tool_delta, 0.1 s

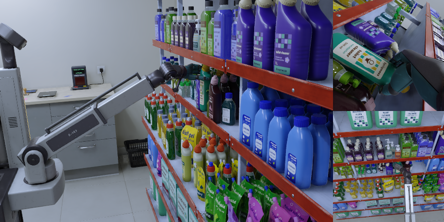R 189 302 1684, 98 20 2, -2 0 100, 63, tips 16 7 123, 21 85 123, 5 84 123, -12 83 119, -27 79 107. Base. Camera 832, -1 27 96, 100 4 0

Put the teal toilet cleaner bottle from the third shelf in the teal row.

R499502504504499502485t498531493i499481499m499486498r499496500l501499500 B500500500
